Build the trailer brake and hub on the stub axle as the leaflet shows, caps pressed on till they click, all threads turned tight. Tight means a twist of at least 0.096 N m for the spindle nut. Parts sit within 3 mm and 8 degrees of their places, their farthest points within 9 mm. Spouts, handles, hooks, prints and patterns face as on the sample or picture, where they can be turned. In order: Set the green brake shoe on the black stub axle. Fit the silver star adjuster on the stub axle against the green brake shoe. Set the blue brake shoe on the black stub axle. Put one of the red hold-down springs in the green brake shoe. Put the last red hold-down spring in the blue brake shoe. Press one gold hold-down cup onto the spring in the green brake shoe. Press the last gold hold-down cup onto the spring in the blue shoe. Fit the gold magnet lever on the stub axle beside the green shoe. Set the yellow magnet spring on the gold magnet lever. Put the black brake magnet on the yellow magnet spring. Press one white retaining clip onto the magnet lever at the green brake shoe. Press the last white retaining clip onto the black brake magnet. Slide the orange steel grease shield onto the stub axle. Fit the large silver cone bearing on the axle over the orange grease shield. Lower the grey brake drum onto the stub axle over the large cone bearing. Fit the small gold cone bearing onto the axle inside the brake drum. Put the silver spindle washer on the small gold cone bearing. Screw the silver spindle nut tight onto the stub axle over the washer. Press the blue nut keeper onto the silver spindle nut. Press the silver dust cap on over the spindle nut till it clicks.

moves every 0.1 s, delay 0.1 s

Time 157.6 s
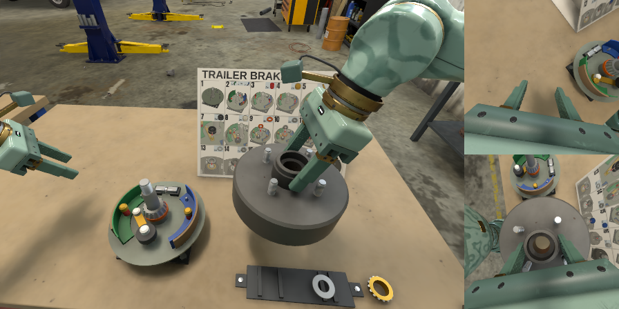C543 R515565311462593498500502600064e604522296 L405589334538586533566500425056e368544244 E488542

R449465504502500501500e452475522
R448467503502500501500e451477518
R448468504502501502500e450480514
R448471504502502502500e452483510
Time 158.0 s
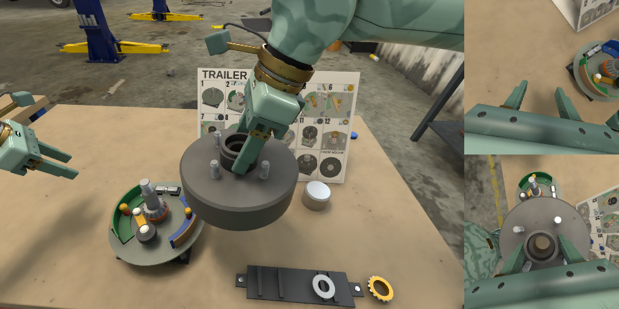C543 R496559312464593498501502600064e587515303 L405590334538586533566500425056e368544244 E488542

R448473504e449483506
R447477504502501501500e447488504
R447481505502502501500e447492501
R450486504502503502500e449494498
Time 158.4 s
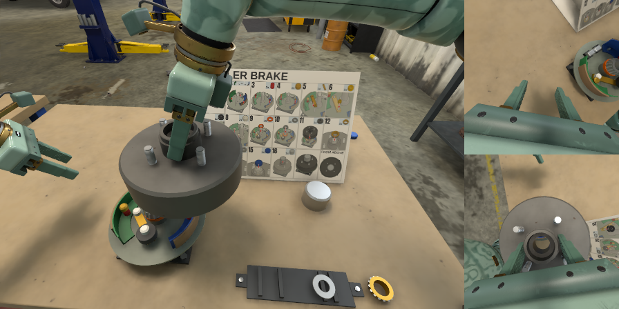C543 R470554314466594500504502600064e557510308 L405590334538586533566500425056e369544244 E488542

R456490504502502502500e455495495
R470493502502501502500e469499496
R485494501502501502500e485501498
R496490500e495492496
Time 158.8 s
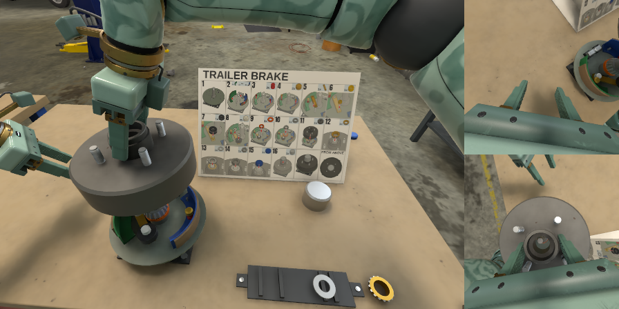C543 R453558316467594501507501600064e543512307 L405590334538586533566500425056e369544244 E488542

hold
hold
R502484499
hold
